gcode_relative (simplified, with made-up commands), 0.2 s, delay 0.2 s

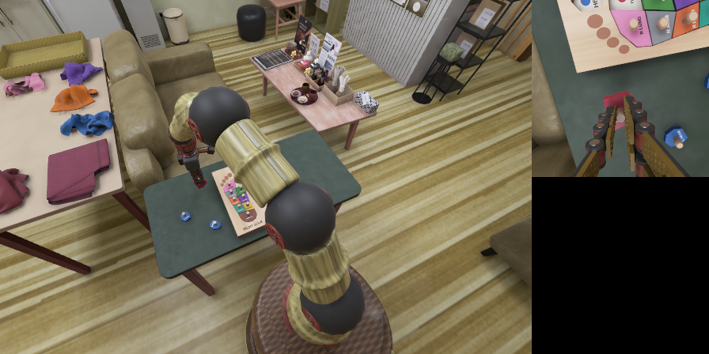R 683 112 105, 1 0 -100, -97 24 0, 11. Base. Camera 43 158 966, 48 -28 -83, -50 -87 0

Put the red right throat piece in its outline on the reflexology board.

G91 G1 X-11.5 Y-35.0 Z-0.1 A-0.3 B0.1 C17.1 S7.2
